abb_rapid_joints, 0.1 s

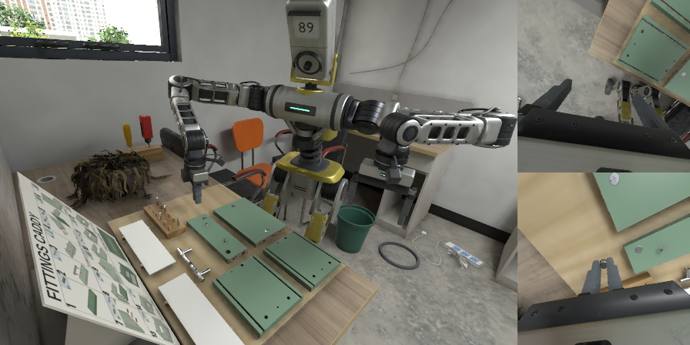R joints 99 45 -119 107 -90 68 -93, 419 -201 63, -1 0 -100, 46 89 -1, 13. L joints 129 81 -123 126 -82 91 -137, 330 330 190, 0 0 -100, 0 -100 0, 110. Torso joints 354. Base. Camera 949 366 533, -77 -47 -43, -55 83 6
T_ROB_R: MoveAbsJ [99.3,45.1,-118.6,107.0,-89.8,67.5,-92.6], vmax, fine, tool0;
T_ROB_R: g_MoveTo 12.6;
T_ROB_L: MoveAbsJ [129.5,80.7,-123.3,125.7,-81.8,91.3,-136.7], vmax, fine, tool0;
T_ROB_L: g_MoveTo 110.0;
Set_torso [353.5];
Set_base [0.0,0.0,0.0];

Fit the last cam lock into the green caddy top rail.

T_ROB_R: MoveAbsJ [98.7,42.4,-117.5,105.2,-89.2,67.6,-82.4], vmax, fine, tool0;
T_ROB_R: g_MoveTo 0.0;
Set_base [-0.2,0.0,0.0];
